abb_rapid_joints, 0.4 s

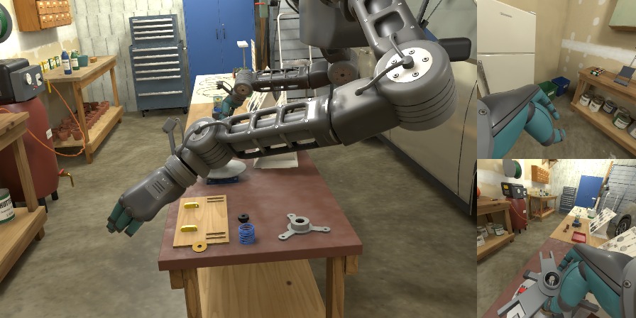R joints -35 13 28 113 -7 -54 89, 302 -569 234, 42 1 -91, 2 -100 0, 37, tips 14 10 124, 14 80 125, 7 45 63, -10 43 55. L joints -12 62 -19 114 -3 -47 132, 510 396 325, 57 -35 -74, -52 -85 0, 11, tips 15 -28 124, 15 -65 126, 6 -43 74, -10 -41 66. Torso joints 658. Base. Camera 322 1141 704, -5 -94 -34, -100 7 -6
T_ROB_R: MoveAbsJ [-35.0,12.9,28.4,112.7,-6.9,-54.4,89.4], vmax, fine, tool0;
T_ROB_R: g_MoveTo 37.2;
T_ROB_R: Set_thumb [13.8,10.3,124.3];
T_ROB_R: Set_index [13.6,79.9,125.1];
T_ROB_R: Set_middle [6.6,45.1,62.7];
T_ROB_R: Set_ring [-9.9,42.9,55.5];
T_ROB_L: MoveAbsJ [-12.4,62.0,-18.6,113.6,-3.2,-47.3,131.8], vmax, fine, tool0;
T_ROB_L: g_MoveTo 11.2;
T_ROB_L: Set_thumb [14.8,-28.2,124.1];
T_ROB_L: Set_index [15.5,-65.3,125.6];
T_ROB_L: Set_middle [5.8,-43.4,74.0];
T_ROB_L: Set_ring [-9.9,-40.7,66.3];
Set_torso [658.2];
Set_base [0.0,0.0,0.0];

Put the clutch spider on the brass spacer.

T_ROB_R: MoveAbsJ [-34.5,13.4,26.9,109.4,-8.5,-51.8,91.6], vmax, fine, tool0;
T_ROB_R: g_MoveTo 22.1;
T_ROB_R: Set_thumb [16.5,39.0,119.3];
T_ROB_R: Set_index [17.4,52.2,119.2];
T_ROB_R: Set_middle [6.6,44.3,63.3];
T_ROB_R: Set_ring [-9.9,42.9,55.4];
T_ROB_L: MoveAbsJ [-12.3,61.8,-18.7,113.5,-3.3,-47.2,131.7], vmax, fine, tool0;
T_ROB_L: g_MoveTo 10.9;
T_ROB_L: Set_thumb [14.6,-28.3,124.1];
T_ROB_L: Set_index [16.0,-65.7,125.6];
T_ROB_L: Set_middle [6.2,-43.5,73.9];
